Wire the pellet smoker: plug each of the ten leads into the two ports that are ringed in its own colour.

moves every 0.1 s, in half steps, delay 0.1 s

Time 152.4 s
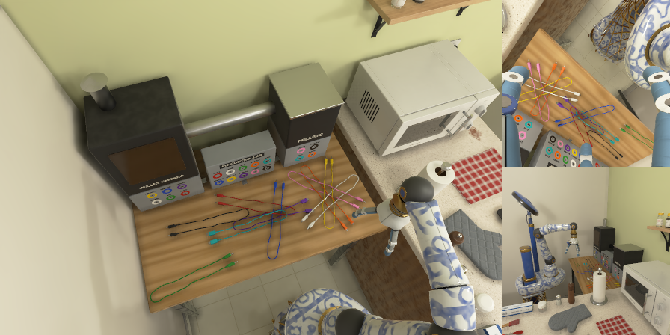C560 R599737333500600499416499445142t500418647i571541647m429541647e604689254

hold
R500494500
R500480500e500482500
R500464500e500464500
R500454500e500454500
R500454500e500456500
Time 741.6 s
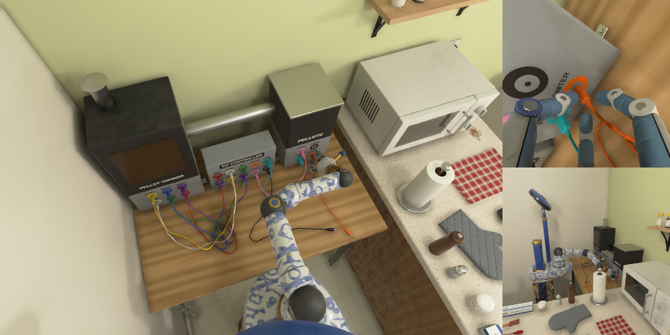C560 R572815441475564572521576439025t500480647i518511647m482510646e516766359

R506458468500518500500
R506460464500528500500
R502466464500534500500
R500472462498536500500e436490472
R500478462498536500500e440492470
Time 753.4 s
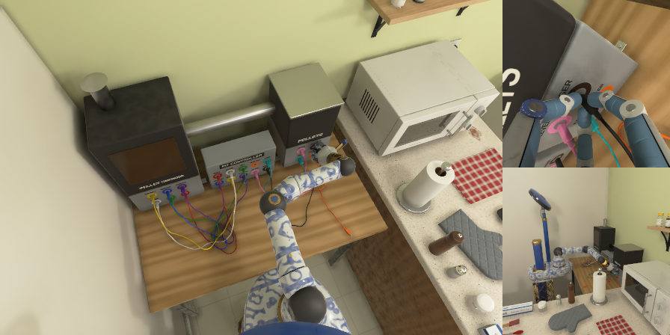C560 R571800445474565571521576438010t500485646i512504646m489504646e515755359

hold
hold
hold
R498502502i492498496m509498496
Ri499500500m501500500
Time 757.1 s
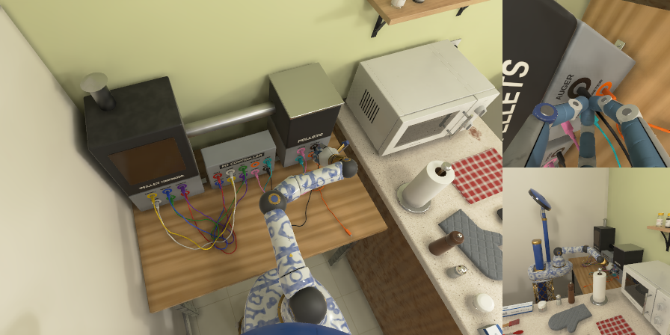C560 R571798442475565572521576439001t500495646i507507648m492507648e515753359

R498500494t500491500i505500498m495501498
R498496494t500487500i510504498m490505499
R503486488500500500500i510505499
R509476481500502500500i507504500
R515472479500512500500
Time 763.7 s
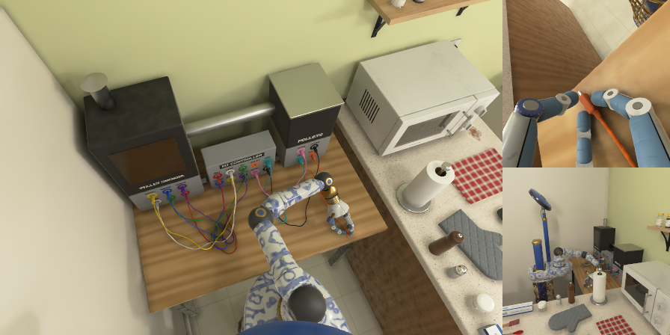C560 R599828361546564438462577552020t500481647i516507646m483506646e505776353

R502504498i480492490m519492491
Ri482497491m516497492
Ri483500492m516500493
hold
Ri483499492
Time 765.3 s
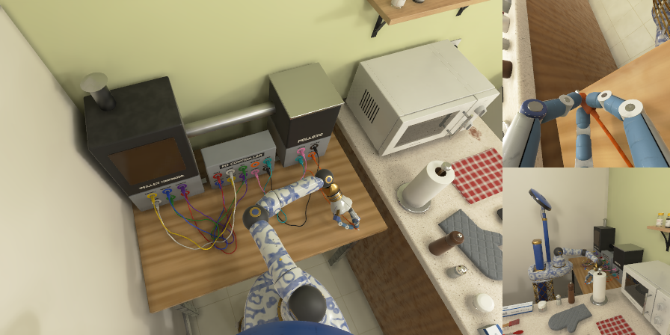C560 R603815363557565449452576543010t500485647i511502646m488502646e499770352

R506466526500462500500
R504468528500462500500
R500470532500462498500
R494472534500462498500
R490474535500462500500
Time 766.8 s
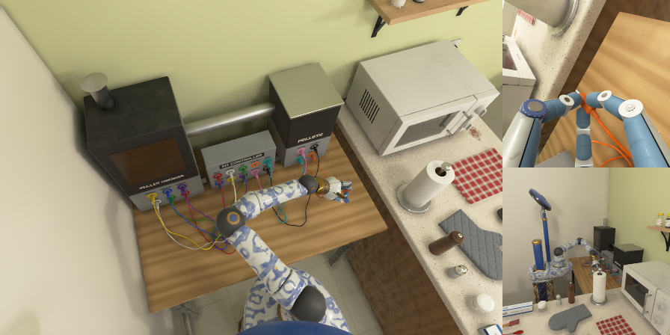C560 R592795393573564524439577480010t500485647i511502645m488502646e480736336

R450488535500462500500
R446492531500462502500
R444494526500462502500
R440490528500462500500
R436482530502462500500
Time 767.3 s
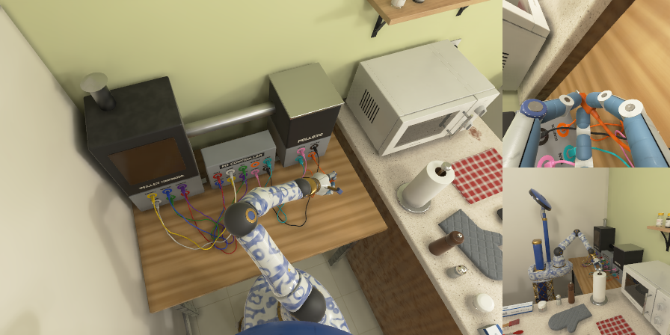C560 R578794402560565546449576460010t500485647i511502646m488502646e495703328

R428490529502460500500
R428494525500460502500
R433498520500462502500
R429500515500462502500
R425502513500462502500
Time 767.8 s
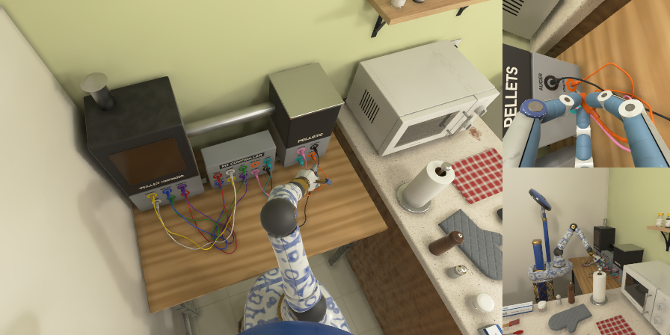C560 R560791409541564565466577445010t500485647i511502645m488502646e516687322

R425504509500462502500
R426506505500462502500
R426508503498462502500e542494503
R426512501498462502500e548496507
R426512499500460502500e549500513
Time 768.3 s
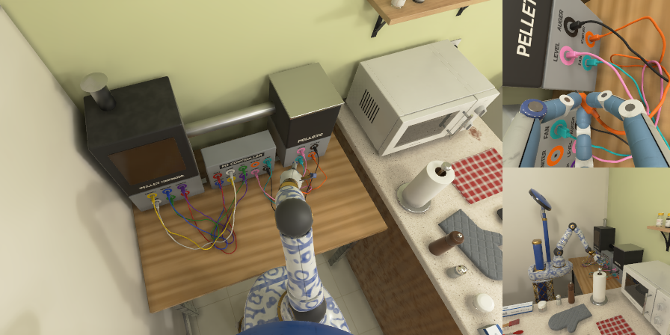C560 R539792412516564575487577437010t500485647i511502646m488502646e525684321

R424516495500460502500e563504520
R424518493498462502500e582512527
R428520493498462502500e596522532
R430520495500462502500e598532536
R436520498500466502500e586540538
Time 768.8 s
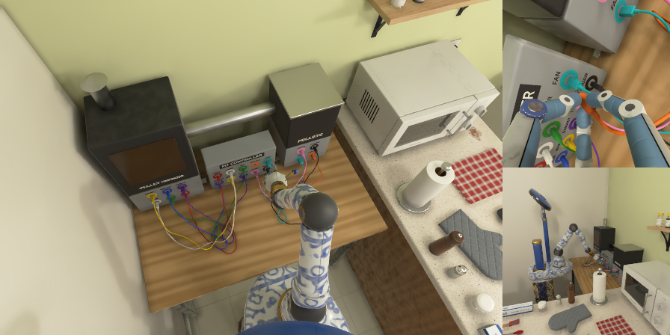C560 R517796411490564576510577436010t500485647i511502646m488502646e542686326

R446520504500472502500e570542537
R463520514498484502500e546540535
R478516523498494502500e526534530
R491510517e515520519
Re508508507
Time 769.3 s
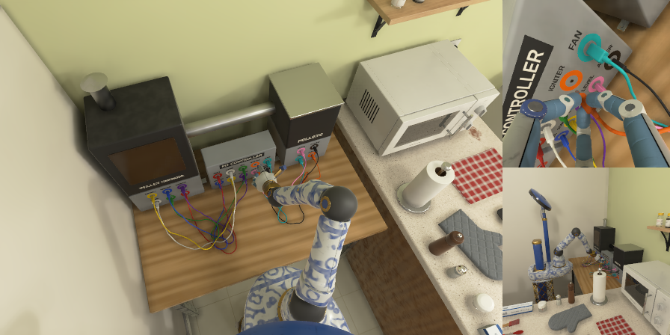C560 R505800414475564572522576439010t500485647i511502646m488502646e556695335

R500502498500500502500
R500502498
hold
R500502502
R499504512496498498500
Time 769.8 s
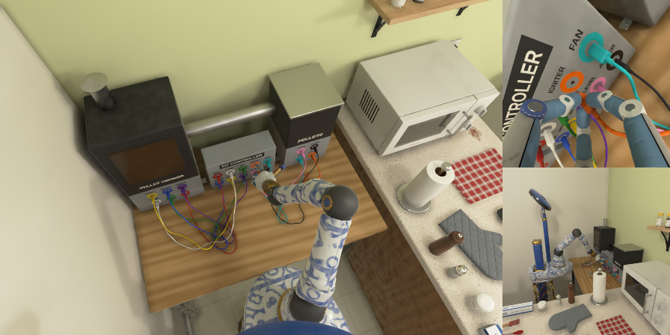C560 R504801415475564572521577439010t500485647i511502646m488502646e557696336

R497504522492496497500
R495502520492498497500e490502505
R493500514e498506506
R495500510500500500500
R496502506
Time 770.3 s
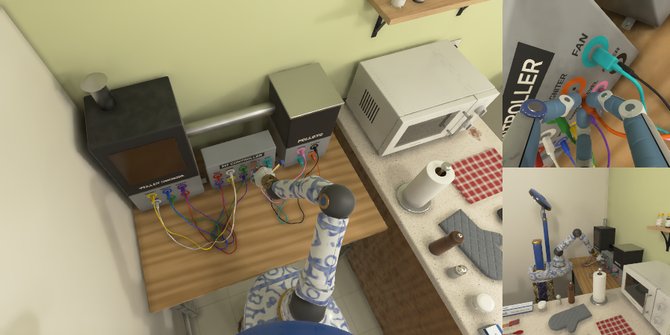C560 R503801419475568569524573436010t500485647i511502646m488502646e555697337

R498500506e508508507
R497498508e512510507
R501500510500494504500
R501500510498488506500
R501498510498490504500e530516502
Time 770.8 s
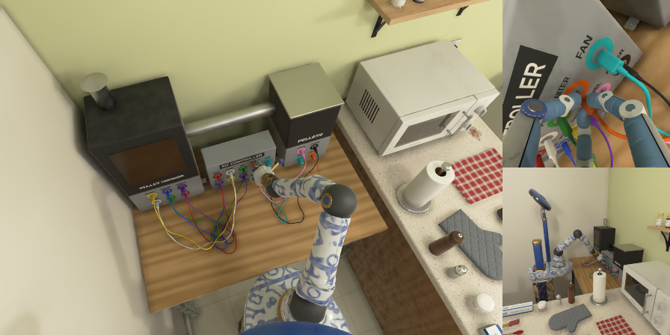C560 R503802420473568568524574437010t500485647i511503646m488503646e559700338

R497500508500498502500e514510505
R492500503502512496500e472496506
R488500501505522490500
R490500501505518490500
R496502504
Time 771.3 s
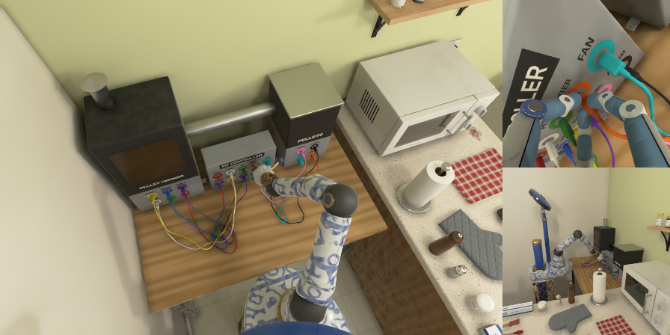C560 R502801421476568570522574436010t500485647i510504646m488504646e557699339

R502502506498492504500
R505500508497484508500e546516501
Re538516502
R500500506500500500500
hold
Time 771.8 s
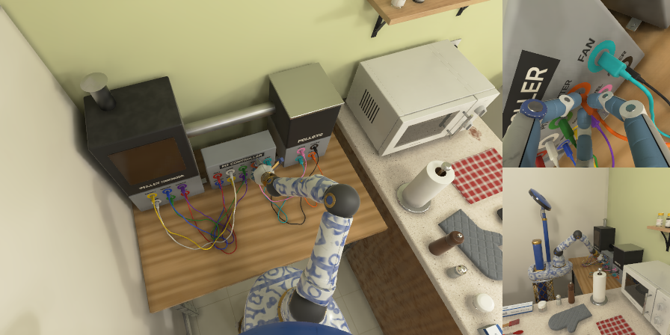C560 R503801421473568568524574437010t500485647i510504646m488504646e560701339

Re502504502
hold
hold
hold
R500500502i488497494m511497495
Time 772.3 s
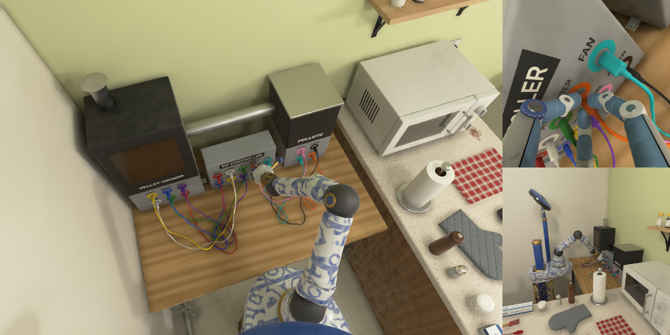C560 R502801421474568569523573436010t500485647i510504646m488504646e560701339

Ri496499499m504499499
Rt500499500i501500500m500501500
R500500500502500500500t500498500i501501500m499501500
R503500490504502500500t500497500i501501500m499501500
R505500478506502502500t500497500i502502500m498502500
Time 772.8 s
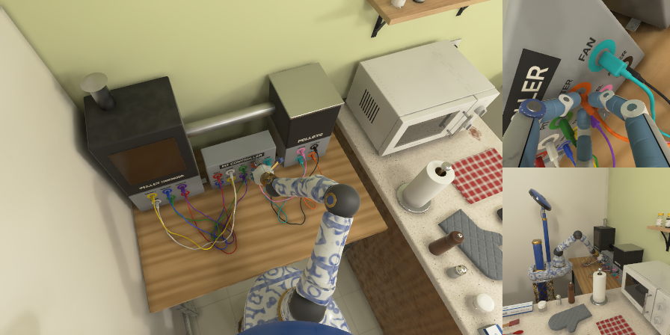C560 R502801421474567569523574437014t500483647i512505646m486504647e560701339

R508498474506502502500m498502499
R505498478
R503498488502500500500i502502500m499502500
R500498496i502502500m499503501
Ri502502500
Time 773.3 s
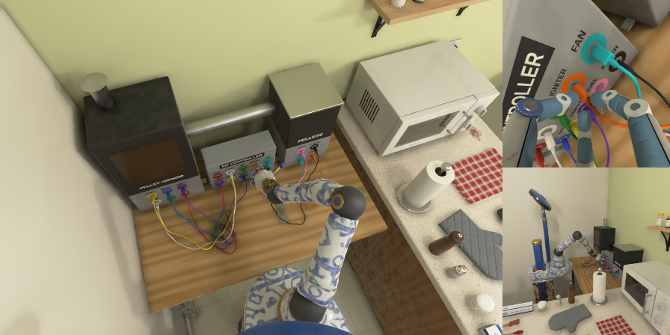C560 R504801416474564572522576439019t500481647i515507646m484507646e565702338

Ri501502500
Rt500503500i498500500m503500500
Rt500505500i496499500m505498500
Rt500505500
R498500500t500505500i496498500m505497500
Rt500505500i496498500m505497500
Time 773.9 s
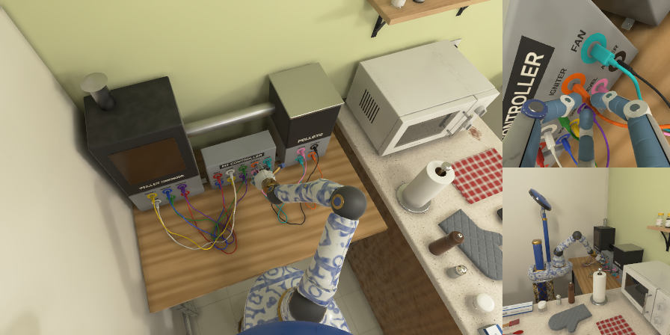C560 R503801416474565572522576439013t500486647i512508646m488507647e565702338

Rt500505500i496498500m505497500
Rt500505500i496497500m505497500
Rt500505500i501500500m505497500
Rt500505500i501500500m501500499
Rt500506500
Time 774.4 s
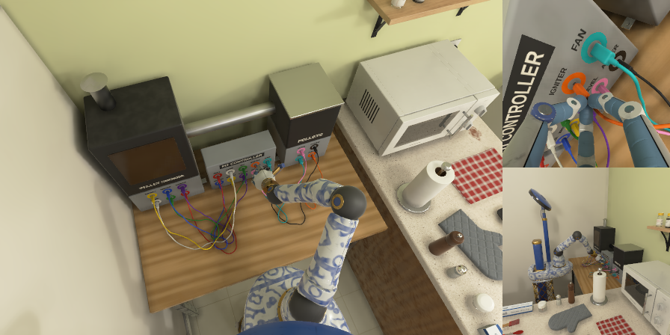C560 R503801416474565572522576439002t500493647i510506647m493504648e564702338

Rt500506500
R500498500t500507495i491495495m511493494
Rt500508495i489494495m513491494
R500500502t500508495i489494494m513490493
R498500504t500509495i489494494m513490492
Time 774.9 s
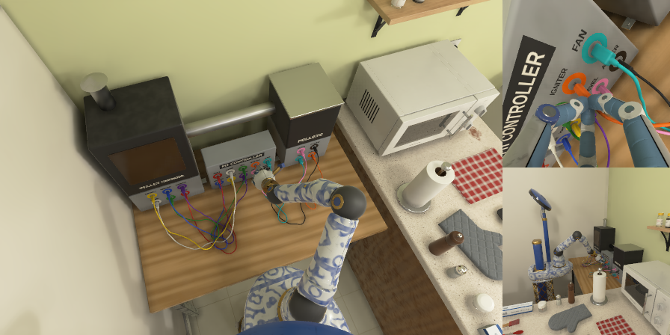C560 R503801416474565572522576439000t500496647i508505646m495506647e564701338

R498500506t500511494i488493493m514490491
R497498508i487493492m515489490
R497498508t500512493i486492491m516488489
R497498510t500513493i485492491m517488488
R495496514t500514492i484491490m518487487
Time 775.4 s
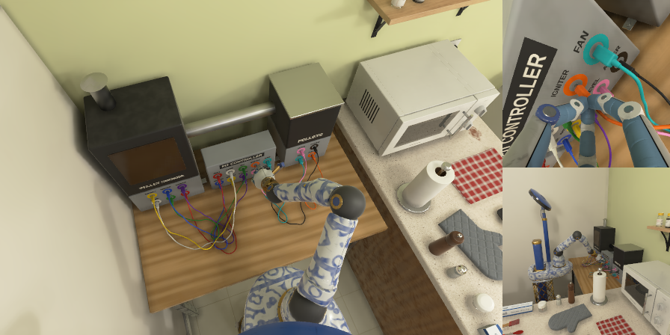C560 R503801417474565572522576439000t500496647i508504646m495506648e564701338

R495496516t500514491i483491489m519486486
R495498518t500514491i482490488m520485485
R495500516t500515490i481489487m521485484
Rt500516490i480488486m522484483
Rt500516490i479488485m523483482
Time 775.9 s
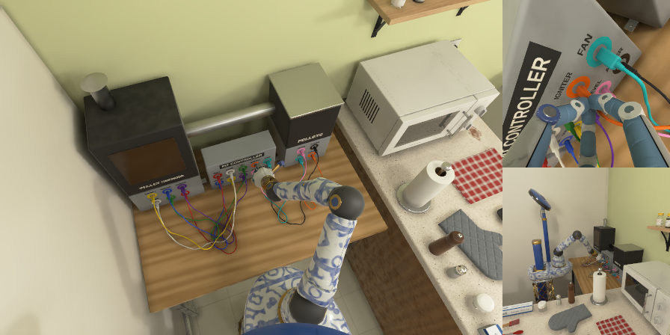C560 R503800418474565571522576439000t500498646i509505646m495507648e563701338

Rt500517489i478487484m524482481
Ri477487484m525482480
Ri477487483
R498500504t500509493i484491489m517487486
R502498496t500494498i497498496m501496495
R502498494t500484500i507505500m490503498
R503496492t500486501i509507501m489505500
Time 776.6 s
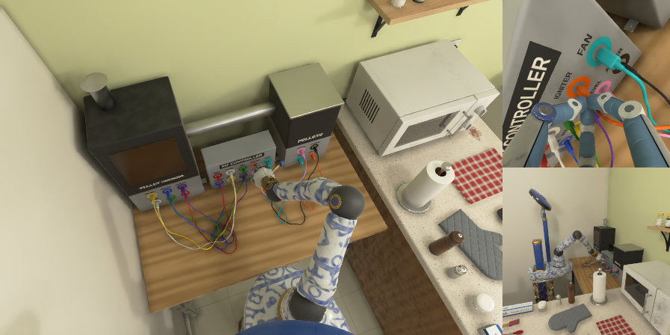C560 R503800418475565572522576439000t500493645i509503645m494505646e563701338

R503488488m490505502
R503474482
R502458468
R495448456t500499500
R472450442
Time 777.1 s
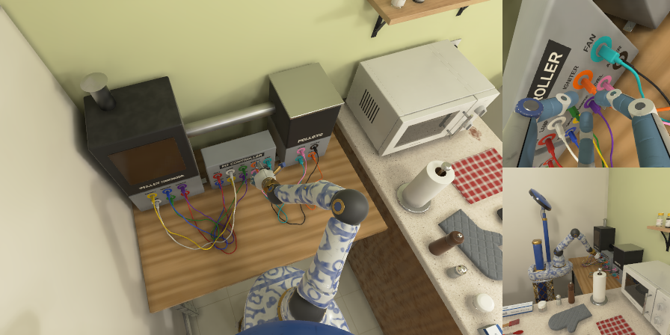C560 R504793412474564572522576439023t500481647i517510646m483510647e563695332

R446460434
R426480437
R415500448
R420520471
R432532492
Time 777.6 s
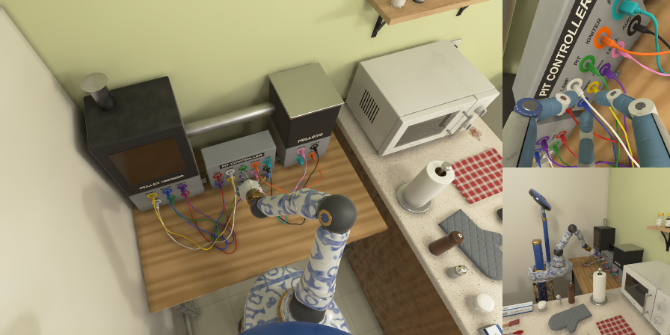C560 R487787397474564572522577440024t500480647i518510646m483510647e551686324

R457534509
R479528517
R493514512e502520524
hold
hold
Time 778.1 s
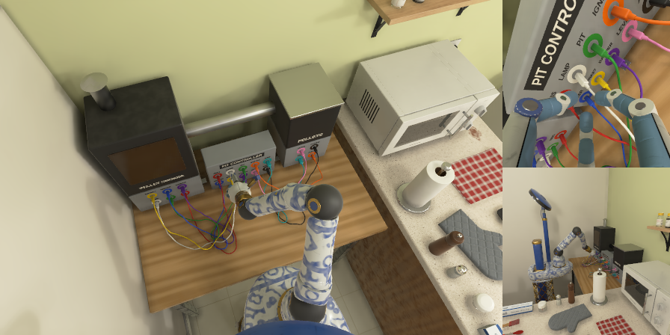C560 R479794399475564572522576439024t500480647i518510646m483510647e546693335

hold
R497508508
R495514518
R495516522
R495516520
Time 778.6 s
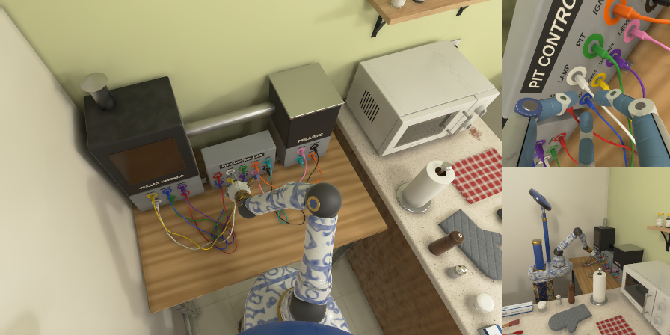C560 R478796401474564572522576439024t500480647i518510646m483510647e546695337

R495516518
R495516520
R495516520
R495514518
R497508512
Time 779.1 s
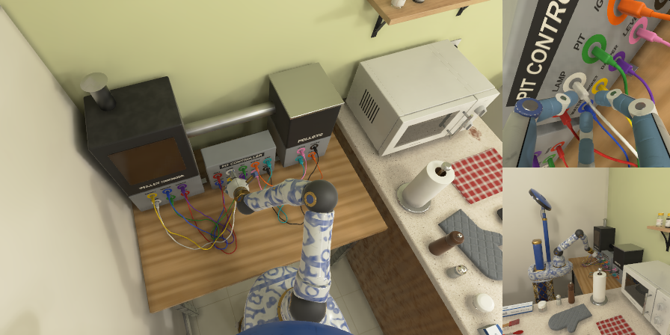C560 R477800406474564572522576439024t500480647i518510646m483510647e545700342

hold
R500500500
hold
hold
R496502504
R494504506
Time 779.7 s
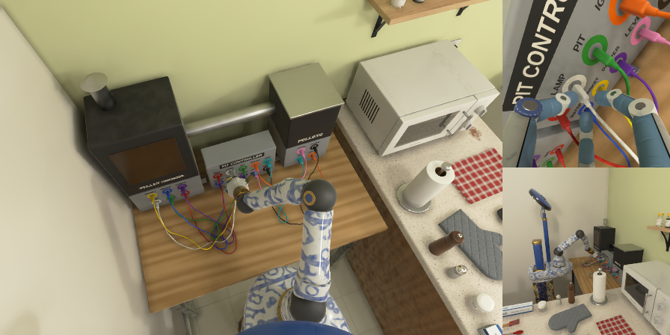C560 R476801408474564572522577439024t500480647i518510646m483510647e545702343

R496504506
hold
hold
hold
Rt500505500i483490495m516491495
hold
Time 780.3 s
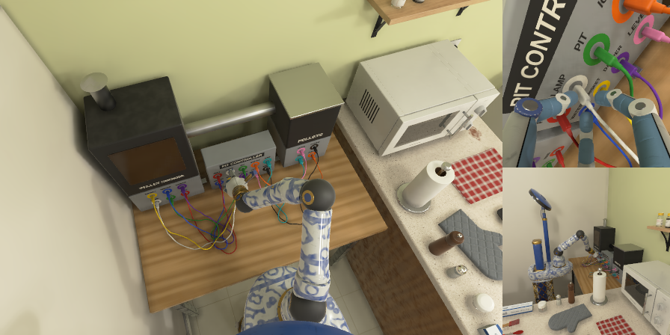C560 R475801408474564572522577439023t500480647i517510646m484510647e544703344

hold
Ri485492493m512493494
Ri482491490m515493492
hold
Ri483493491m516495492
hold
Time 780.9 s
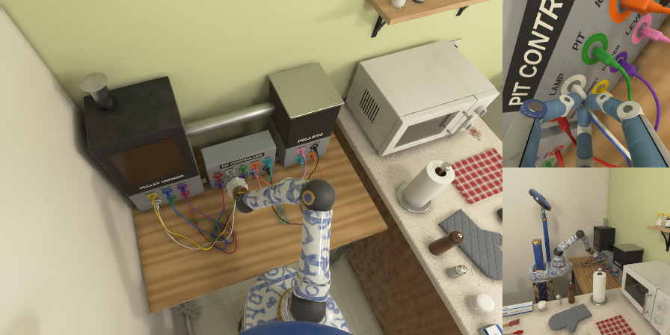C560 R476802408474565572522576439006t500485647i508502646m491502646e544703344

hold
R500498504
hold
R502500506
R501500508
R499496510
R497494512
R497494512
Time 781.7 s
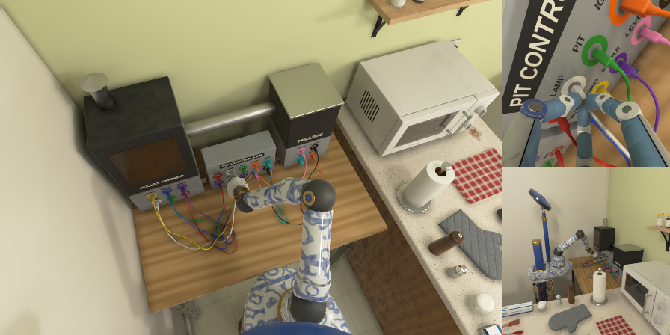C560 R476801408474565572522576439006t500485647i508503646m491502646e545702344

R497496514
R497498516
R497498518
R495496518
R493496518
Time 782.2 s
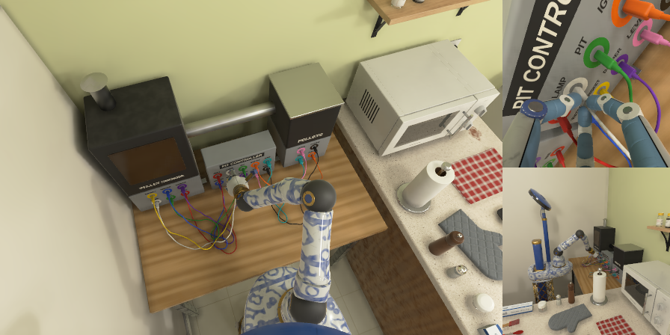C560 R476801409474565572522576439007t500485647i508505647m491504647e544702343

hold
R495498518
hold
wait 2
R500502506t500497500i508502499m492503500
R500502498t500495500i511504499m489504500
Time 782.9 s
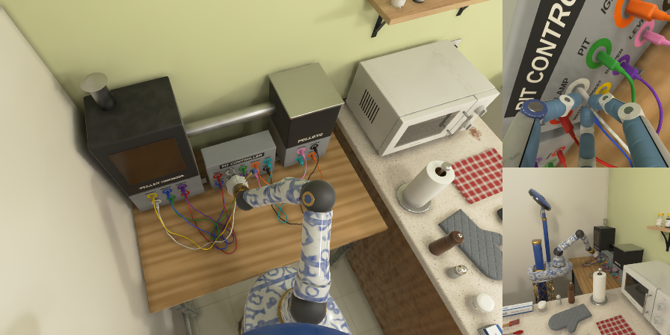C560 R476800409474565571522576439009t500485647i509507647m491506647e544702343

R500502496t500496500i513505499m488505500
Ri507503500m494503500
R502500496i501501500m499501500
R502500496i498500501m502499500
R507488488
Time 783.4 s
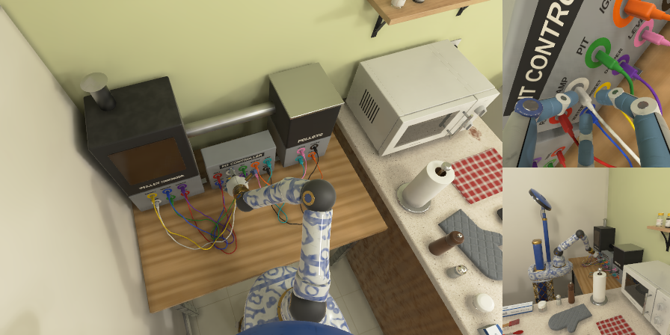C560 R476801409474564572522577439027t500480647i520511646m481511646e544702343

R513474481
R528462472498500500500m501500500
R546456467496500500500
R572460467494500498500e539446430
R590468470492500497500
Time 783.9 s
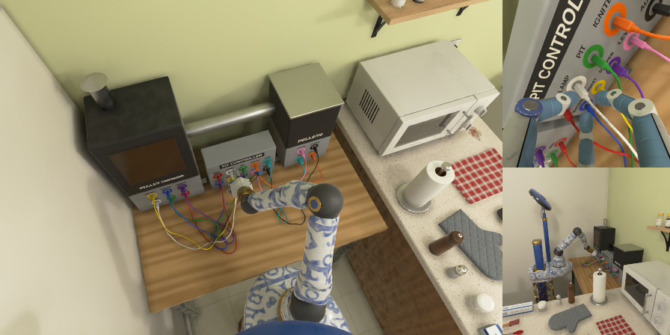C560 R482793403474565571522576439024t500480647i518510647m483510646e548693334

R602476475492500497500
R606484479492500497500
R607490481492500497500
R607494483492500497500e552486441
R609496485492500497500e562496448
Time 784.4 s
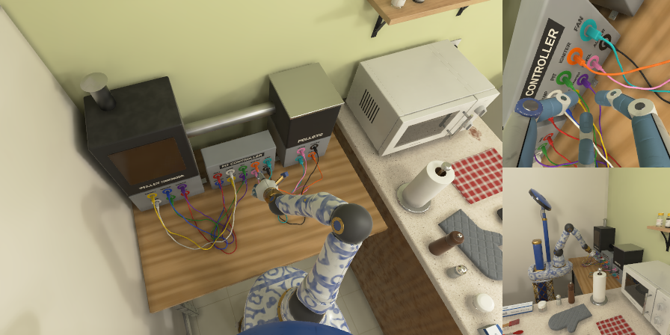C560 R508788396476570567523571434024t500480647i518510647m483510646e560683315

R609498487494500498500e566504448
R609502489494500498500e559508452
R609504489492500495500e543504455
R609504489492500495500
R607508491492500497500
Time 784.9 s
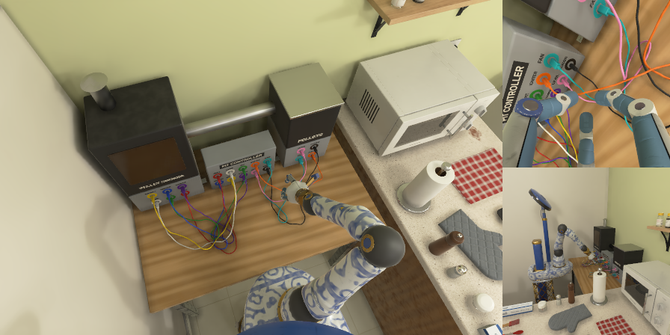C560 R537788392478575562525566429024t500480647i518510647m483510646e575683302

R607512491492500497500
R605518493492500495500
R594524496492502495500
R574530501492502497500e507510522
R546534507e510514527
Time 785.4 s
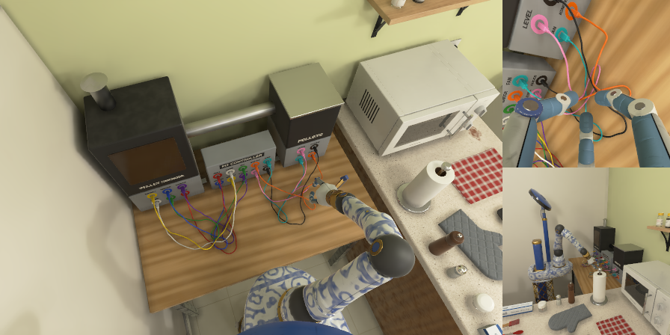C560 R565792390480580557527560425024t500480647i518510647m483510646e579684298

R521532509498500498500
R508520505
R502506500
hold
hold
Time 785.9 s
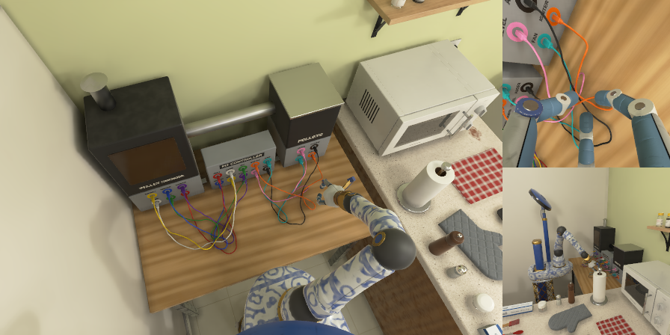C560 R571798391480581555527558423024t500480647i518510647m483510646e582687302

hold
hold
hold
hold
hold
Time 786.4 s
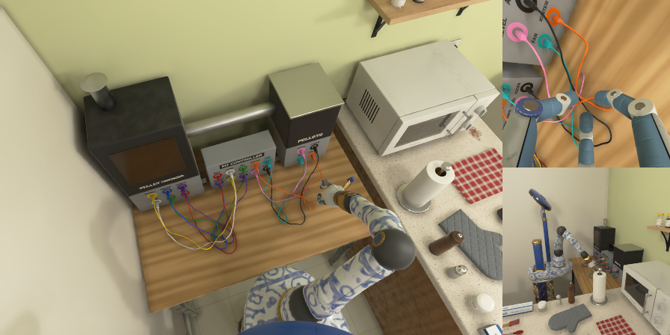C560 R571798391480581555527558423024t500480647i518510647m483510646e582687302

hold
hold
hold
hold
hold
